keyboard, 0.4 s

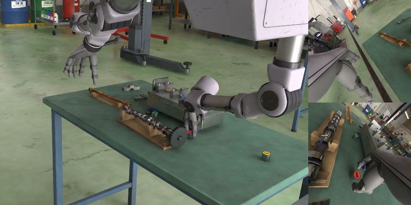R 176 576 1353, 9 100 2, -20 0 98, 27, tips 15 18 124, 23 77 126, 5 43 74, -11 41 66, -27 38 59. L -221 400 1370, 0 100 0, 66 0 -75, 96, tips 15 12 123, 26 -105 124, 5 -106 125, -16 -106 122, -40 -102 103. Base. Camera 609, 2 33 94, 100 -6 0

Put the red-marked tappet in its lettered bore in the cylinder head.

R> f2 x27 thumb 0 10 0 index -1 -9 0
